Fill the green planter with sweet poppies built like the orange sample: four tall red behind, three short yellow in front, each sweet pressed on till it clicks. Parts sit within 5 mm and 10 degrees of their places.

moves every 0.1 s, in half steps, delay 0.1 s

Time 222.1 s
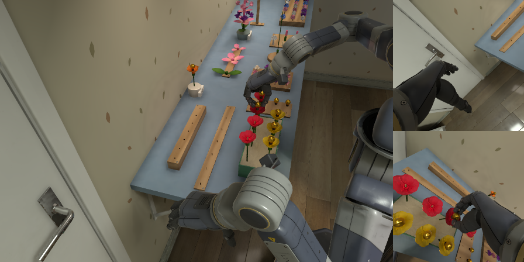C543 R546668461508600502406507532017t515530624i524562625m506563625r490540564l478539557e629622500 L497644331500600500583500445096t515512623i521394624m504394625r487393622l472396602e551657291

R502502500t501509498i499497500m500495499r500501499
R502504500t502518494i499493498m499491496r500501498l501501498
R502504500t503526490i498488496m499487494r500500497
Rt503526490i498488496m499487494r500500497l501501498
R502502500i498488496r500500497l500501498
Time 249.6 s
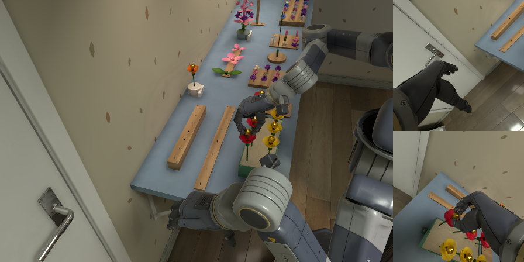C543 R533667425496600499405496532017t515531624i523564625m506563625r490540564l479539557e596626487 L497644331500600500583500445096t515512623i521394624m504394625r487393622l472396602e551657291

hold
R502500502
hold
hold
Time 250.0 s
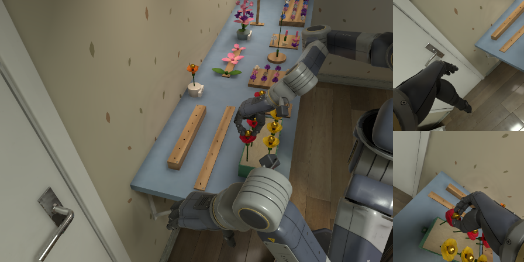C543 R533668425496600499405496532017t515531624i523564625m506563625r490540564l479539557e596627487 L497644331500600500583500445096t515512623i521394624m504394625r487393622l472396602e551657291

hold
R504502501t499504499i500497499m500497499
R506504501t500512497i500493498m500493498r500501498l500500499
R509504503498500500500t501522493i499489497m499489496r500500497l500500498
R511502504t503527490i498488496m499487494
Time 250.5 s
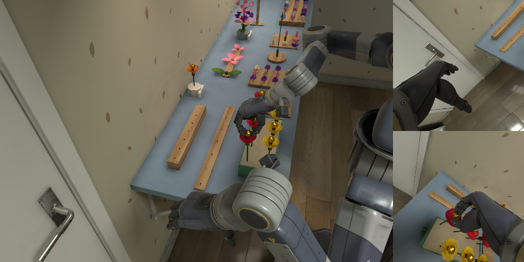C543 R533669425496600499405496532016t515532624i524563625m506563625r490541563l479539557e597627487 L497644331500600500583500445096t515512623i521394624m504394625r487393622l472396602e551657291

Rm499487494r500500497l501501498
R504504501i498487496m500486494l501501498e500494502
R502510500r500500497l500501498
R504514501r500501497l500500498
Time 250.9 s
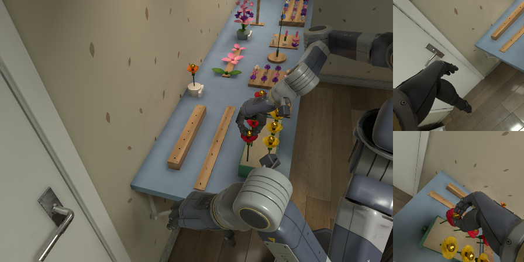C543 R535669426495600499405496532012t515534624i524562625m505562625r490541560l479540555e598627488 L497644331500600500583500445096t515512623i521394624m504394625r487393622l472396602e551657291

R504516501i497487495l500500498
hold
R504508501
R504500501r499501499l500501499
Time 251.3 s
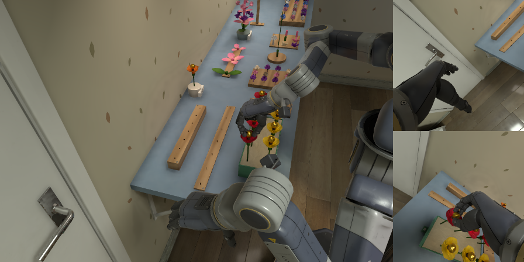C543 R534670426494600499405495532012t515534624i524562625m506561625r490541557l479540552e598628488 L497644330500600500583500445096t515512623i521394624m504394625r487393622l472396602e551657291

R504500501
hold
hold
R504500499503500493500t501521492i498489497m500489496r500501499
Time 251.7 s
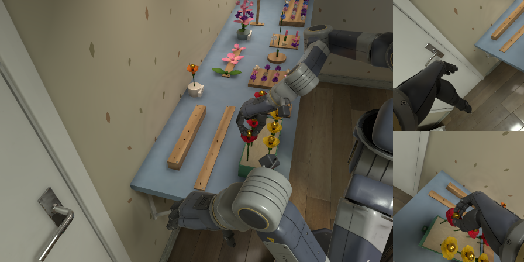C543 R534669426495600499405496532012t515534624i524562625m506561625r490542556l478541551e598627488 L497644331500600500583500445096t515512623i521394624m504394625r487393622l472396602e551657291

R502496502506500489500t501516494i499492497m500492497
R502498502506500487500t500512496i499494498m500494498
R502498502506500487500t500510497i499495498m500495498
R502500502t500508498i499496499m500496498
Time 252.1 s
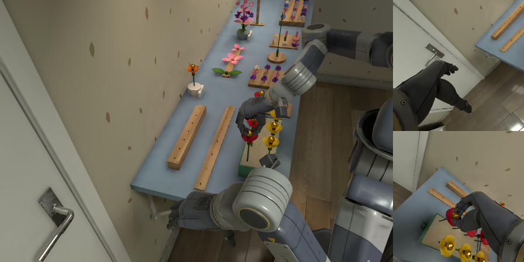C543 R535669426502600502405501532012t515534624i524562625m506561625r490543556l478541551e595626487 L497644331500600500583500445096t515512623i521394624m504394625r487393622l472396602e551657291

R502502500502500498500t500507498i499497499
Rt500506499m500497499
R504502501t500505499i500498500m500498500r500500501
Rt500502500i500499500m500499500r500500501
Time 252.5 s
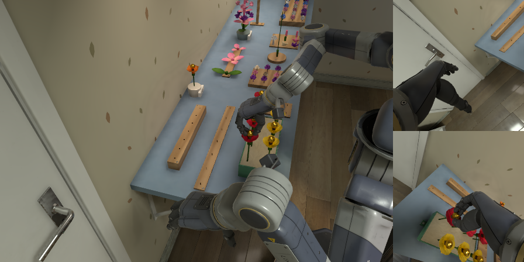C543 R535669426506600504405504532014t515532625i524562625m506561625r490543556l478541551e593625486 L497644330500600500583500445096t515512623i521394624m504394625r487393622l472396602e551657291

Rt500499500i500501500m500501500r500500499
Rt500498500i500502500m500502500r500500499
Rt500498500i500503500m500503500
hold
hold
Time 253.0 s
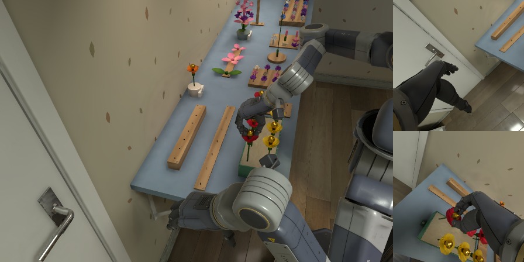C543 R535670426506600504405504532019t514530625i524565625m506564626r490543556l478541551e593625486 L497644331500600500583500445096t515512623i521394624m504394625r487393622l472396602e551657291

Rt500498500i500499500r500499502l500499501
Rt500499499r500497503l501497503
Rr500498506l500498505
Rm501500500r500499504
Rr500500503l500500502
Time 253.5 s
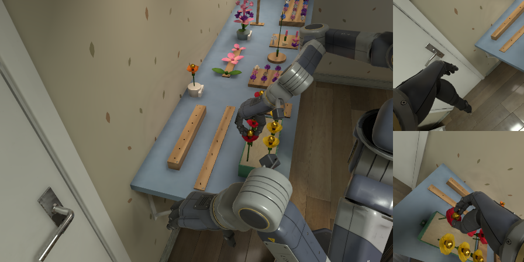C543 R535670426506600504405504532020t514529624i524564625m506565626r490540559l478539554e593625486 L497644331500600500583500445096t515512623i521394624m504394625r487393622l472396602e551657291

Rr500500502l501500502
Rt501496500i500504500m500504499r500500502
R502496500r500500502l501500502
R502492500m500503500r500500502l500500502
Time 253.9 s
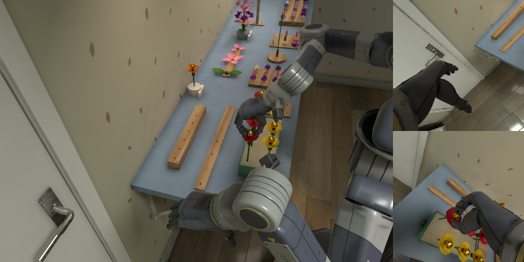C543 R535670426506600504405504532024t515527624i524566625m506566625r490540563l479539557e593625486 L497644331500600500583500445096t515512623i521394624m504394625r487393622l472396602e551657291

R504480499r500500502
R505466503t500495500i500505500m500505500r500500502
R513450516t500487500i500513500m500513500l500500501e511472517
R523440533498500502500t500481500i500519500m500519500e528468526
